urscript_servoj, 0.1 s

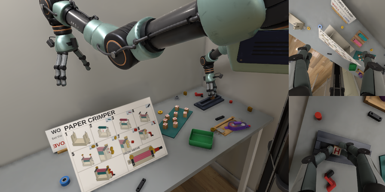R joints -5 49 34 66 -76 -123, 159 -624 854, -27 28 -92, 31 93 19, 14, tips 0 -17 146, 12 12 146, -12 16 147. L joints 62 -21 52 -11 -115 104, 639 40 1239, 0 0 -100, 0 -100 0, 126, tips 0 75 145, 12 -74 147, -12 -74 147. Torso joints 932. Base. Camera 132 526 1472, 37 -79 -48, -92 -38 -9
servoj([-0.0824, 0.8491, 0.5970, 1.1580, -1.3308, -2.1528]) # right
rq_move(226) # right
set_thumb([0.000, -0.017, 0.146]) # right
set_index([0.012, 0.012, 0.146]) # right
set_middle([-0.012, 0.016, 0.147]) # right
servoj([1.0854, -0.3711, 0.8992, -0.1879, -2.0063, 1.8224]) # left
rq_move(0) # left
set_thumb([0.000, 0.075, 0.145]) # left
set_index([0.012, -0.074, 0.147]) # left
set_middle([-0.012, -0.074, 0.147]) # left
set_torso([0.932])
set_base([0.000, 0.000, 0.0000])

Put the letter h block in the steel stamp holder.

servoj([-0.0589, 0.8386, 0.5644, 1.1406, -1.3238, -2.1687]) # right
rq_move(255) # right
set_thumb([0.000, -0.013, 0.144]) # right
set_index([0.012, 0.013, 0.146]) # right
set_middle([-0.012, 0.011, 0.145]) # right
servoj([1.0851, -0.3712, 0.9002, -0.1882, -2.0069, 1.8224]) # left
set_base([0.000, 0.000, 0.0002])
